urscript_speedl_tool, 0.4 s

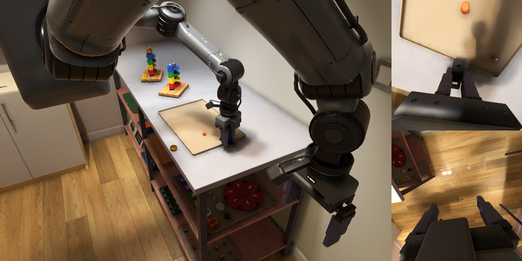R 201 427 327, 0 100 0, 43 0 -90, 94. L 108 644 865, 1 100 0, 75 -1 66, 25. Base. Camera 686, -2 57 82, 100 3 0

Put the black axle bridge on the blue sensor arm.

speedl(in_tool([0.000, 0.000, 0.000, 0.00, 0.00, 0.00]), a=5) # right
rq_move(0) # right
speedl(in_tool([0.225, 0.062, -0.072, 0.00, 0.00, 0.42]), a=5) # left
rq_move(255) # left
set_base([0.000, 0.000, 0.000])
